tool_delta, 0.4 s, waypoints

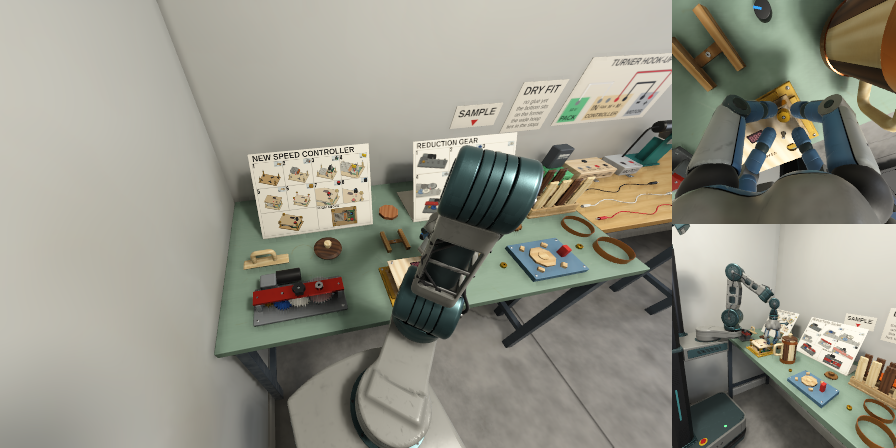R 305 610 476, 0 100 0, 44 0 -90, 35, tips 0 -25 158, 25 0 157, 0 29 158, -29 0 158. Base. Camera 699, 0 71 70, 100 0 0

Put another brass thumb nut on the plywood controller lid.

R499583444500500456497t500500500i500500500m500497500r504500500 B500500500
